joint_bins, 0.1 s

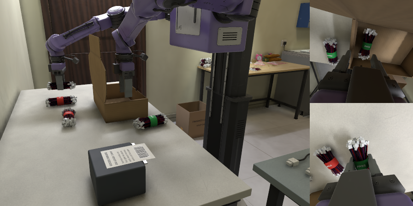R joints 84 34 65 46 -51 -78 44, 635 -363 60, 0 0 -100, -21 -98 0, 39. L joints 99 17 63 106 -67 -75 109, 399 2 108, 0 0 -100, 1 -100 0, 62. Torso joints 797. Base. Camera 638 886 379, -36 -87 -33, -92 38 0

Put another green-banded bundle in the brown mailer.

140 140 127 145 129 120 134 86 132 145 121 146 118 130 132 178 127 128 128 128
